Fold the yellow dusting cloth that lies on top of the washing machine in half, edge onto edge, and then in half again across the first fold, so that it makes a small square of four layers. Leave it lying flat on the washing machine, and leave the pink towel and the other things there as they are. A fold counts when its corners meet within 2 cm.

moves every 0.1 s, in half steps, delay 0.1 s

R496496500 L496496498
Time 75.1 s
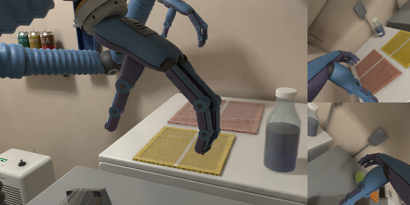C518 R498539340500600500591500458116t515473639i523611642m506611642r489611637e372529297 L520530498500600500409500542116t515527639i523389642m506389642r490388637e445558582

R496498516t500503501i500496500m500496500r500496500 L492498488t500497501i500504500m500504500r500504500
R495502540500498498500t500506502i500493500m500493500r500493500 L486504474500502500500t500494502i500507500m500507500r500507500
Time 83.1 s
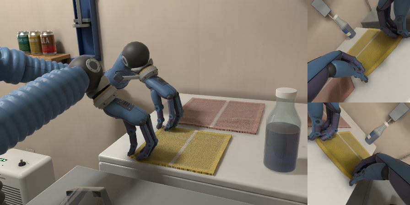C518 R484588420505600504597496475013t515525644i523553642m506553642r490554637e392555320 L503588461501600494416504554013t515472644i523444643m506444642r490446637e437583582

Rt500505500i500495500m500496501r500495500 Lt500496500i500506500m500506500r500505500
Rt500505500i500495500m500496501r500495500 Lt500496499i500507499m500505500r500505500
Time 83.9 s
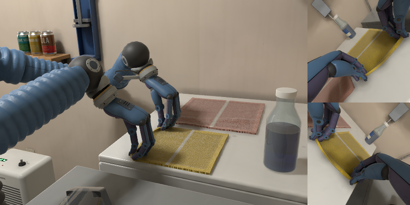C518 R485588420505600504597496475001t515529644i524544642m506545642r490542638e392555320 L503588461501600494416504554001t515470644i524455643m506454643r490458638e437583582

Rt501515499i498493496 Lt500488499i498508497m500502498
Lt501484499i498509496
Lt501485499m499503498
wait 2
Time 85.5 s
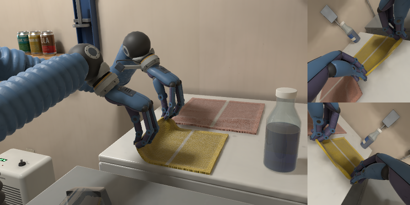C518 R488579419510599503596491475000t514530644i523544643m506546642r490542638e393550320 L506579460504599491416509554000t514468644i524456642m505453642r490458638e440581580

R510476492498500492500 L512474494496500494500
R524464486496500488500 L526464486494500488500
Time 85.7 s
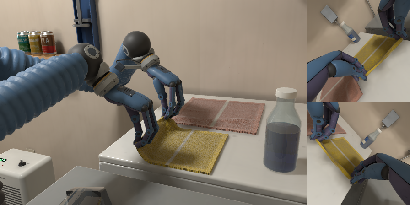C518 R488578418511599503596490475000t514530644i523544643m506546642r490542638e392549319 L506577459505599490416510554000t514468644i524456642m505453642r490458638e441581579

R536462480496500486500 L540462479492500486500
R548468475496500482500 L550468475490500484500
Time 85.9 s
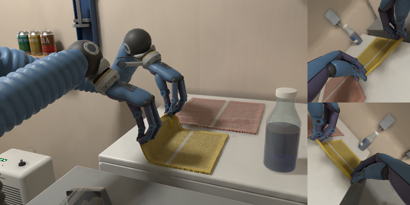C518 R492574416516599501596485475000t514530644i523544643m506546642r490542638e393546319 L510573457510599487417515554000t514468644i524456642m505453642r490458638e442581576

R556476471496502480500e504504506 L556478473490502484500
R556488471496502482500 L558490473490500484500
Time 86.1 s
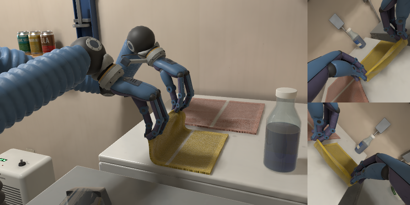C518 R497572414521598500595480475000t514530644i523544643m506546642r490542638e393546319 L515571455514598484418520553000t514468644i524456642m505453642r490458638e443581575

R556500471496500482500 L560500471490500482500
R556510471496500480500 L558510471490500482500
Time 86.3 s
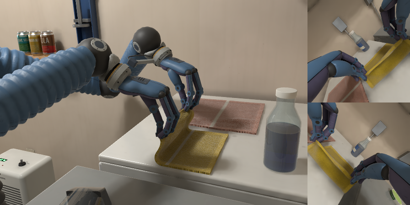C518 R505571411528596498593472475000t514530644i523544643m506546642r490542638e393547320 L524570451520596480420528552000t514468644i524456642m505453642r490458638e444584571

R554522471496500480500 L554522473490500482500
R548530473496500484500 L548532477492500486500
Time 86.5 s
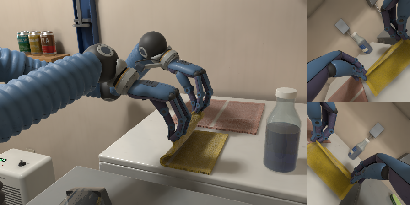C518 R510572408533594497591467475000t514530644i523544643m506546642r490542638e393547320 L529571449525594477421533552000t514468644i524456642m505453643r490458638e445585569

R538534479496500488500 L540536479494500490500
R530536484498500492500 L532534486496500492500e498520486
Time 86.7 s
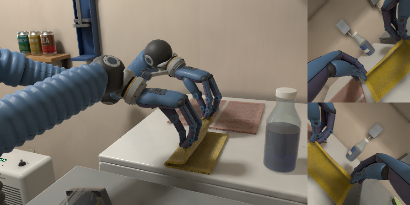C518 R516575405539592495589461476000t514530644i523544643m506546642r490542638e393550320 L535575446530592474423539551000t514468644i524456642m505453643r490458638e444589567

R520534488 L522532490
R514526490 L514526492
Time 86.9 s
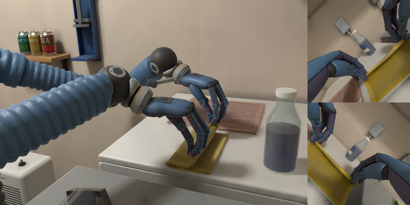C518 R520579403541591494588458476000t514530644i523544643m506546642r490542638e393552320 L539579444532591473424542550000t514468644i524456643m505453643r490458638e444591566

R508518494 L508520494
R502512496 L504510496
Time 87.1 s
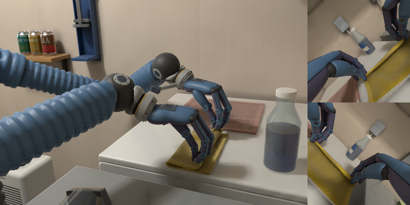C518 R522583402542591494588458476000t514530644i523544643m506546642r490542638e393554321 L541583443532591473424542550000t514468644i524456643m505453643r490458638e443593565

L500502498
hold
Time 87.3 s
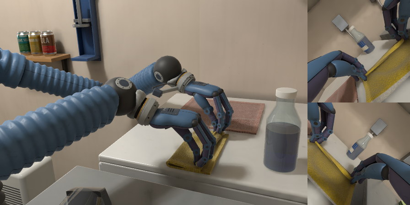C518 R523585402542591494588458476000t514530644i523544643m506546642r490542638e393555321 L542585443533590473424542550000t514468644i524456643m505453643r490458638e443593564

R498496500
hold
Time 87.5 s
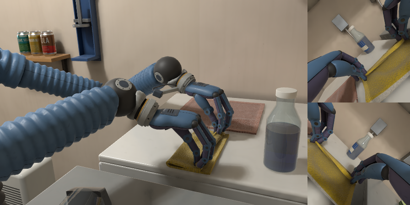C518 R523585402542591494588458476000t514530644i523544643m506546642r490542638e393555321 L542585443533590473424542550000t514468644i524456643m505453643r490458638e443593564

hold
R500494498t501511500i498494497m500498499r500502500 L500494498t501489499i497505497m500502498r500498500
R502492496t501501501i500506499m500507500r500509500 L502492496t501500500i499494499m501493499r500491500
